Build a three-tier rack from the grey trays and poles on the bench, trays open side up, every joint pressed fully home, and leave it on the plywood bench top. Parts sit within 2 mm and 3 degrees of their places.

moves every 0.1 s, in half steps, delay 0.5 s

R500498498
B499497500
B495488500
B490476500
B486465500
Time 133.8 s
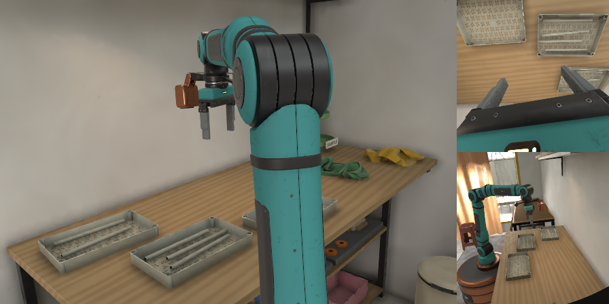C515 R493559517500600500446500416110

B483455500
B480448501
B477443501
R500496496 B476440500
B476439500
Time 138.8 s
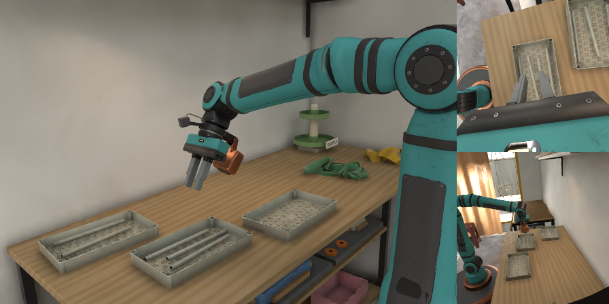C515 R474585478463585463429500570024

hold
hold
hold
R502496498
hold
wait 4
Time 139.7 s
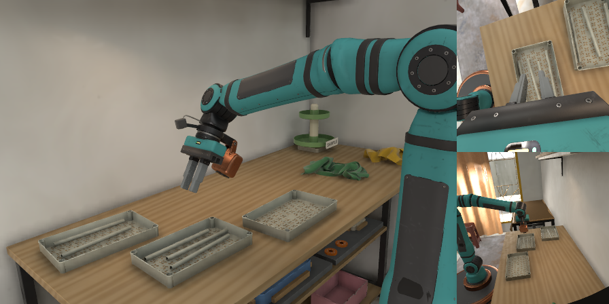C515 R473585477462585463430500572024

hold
R500514494502498498500
R501534490504496496500
R499562484509494493500
R500584478511494491500
R500602474515492489500
R500610472515492487500
R500610474515492487500
R500602478513494489500
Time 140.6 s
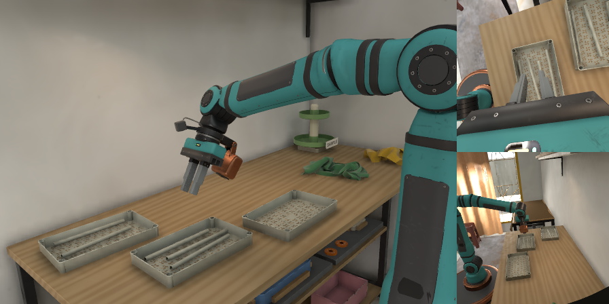C515 R473589476464586464429500571024

R501584486509496493500
R501564492
R500544498
R502532498
R502518498
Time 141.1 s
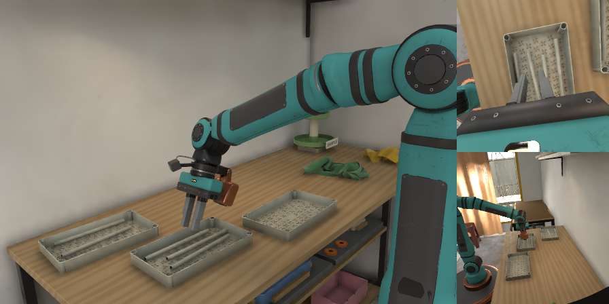C515 R473613471474592471425500566024

hold
hold
R500498500500500500476
hold
hold
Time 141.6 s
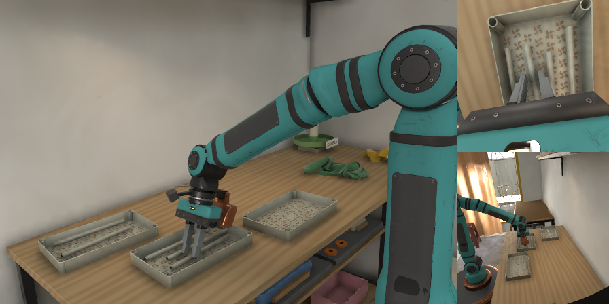C515 R473626469477594473424500565024

R502498498
hold
hold
hold
R500480500
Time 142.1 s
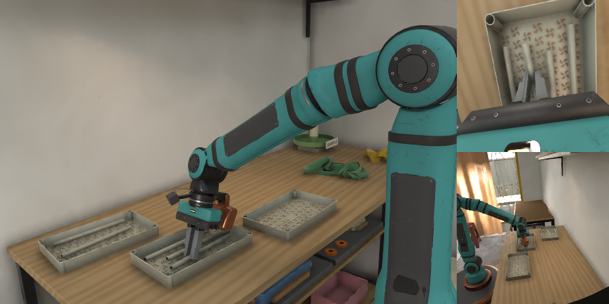C515 R473627469477594473424500565011

R502458500
R506428502502500498500
R516410507504500496500
R544414527511502489500
R575432549517504481500
R598450565524504476500
R605462572526504472500
